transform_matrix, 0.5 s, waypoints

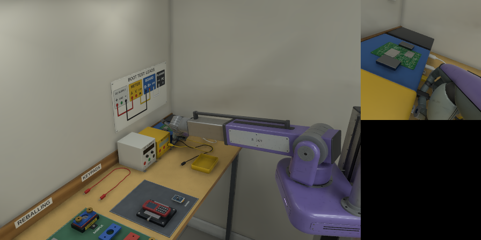R 603 -531 29, 31 -17 -93, -46 -89 1, 0, tips 15 38 103, 19 59 103, 7 32 70, -8 29 64, -17 31 56. Base. Camera 442 953 845, 8 -91 -41, -100 -9 0
matrix: 0.832 -0.457 0.315 0.603 -0.425 -0.889 -0.168 -0.531 0.357 0.006 -0.934 0.029; gripper: 0.000; thumb: 0.015 0.038 0.103; index: 0.019 0.059 0.103; middle: 0.007 0.032 0.070; ring: -0.008 0.029 0.064; little: -0.017 0.031 0.056
base: 0.000 0.000 0.000

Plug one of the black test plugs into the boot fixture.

matrix: 0.844 -0.437 0.312 0.603 -0.407 -0.900 -0.158 -0.531 0.350 0.007 -0.937 0.028; thumb: 0.022 0.063 0.081; index: 0.026 0.032 0.078; middle: 0.007 0.032 0.071; ring: -0.008 0.029 0.063; little: -0.016 0.031 0.057
base: 0.000 0.000 0.001
